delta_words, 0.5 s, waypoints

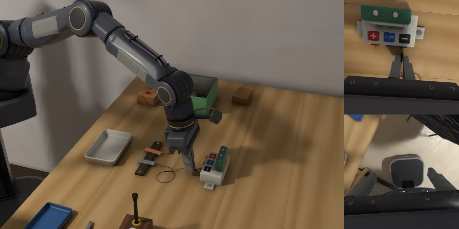R -506 449 823, 0 100 0, -94 0 -35, 110. L 45 697 868, 17 98 -6, -32 0 -95, 5. Camera 724, 0 53 85, 100 0 0

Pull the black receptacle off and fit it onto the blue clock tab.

R right 0 tipaway 0 L right 10 up 2 away 23 close 5
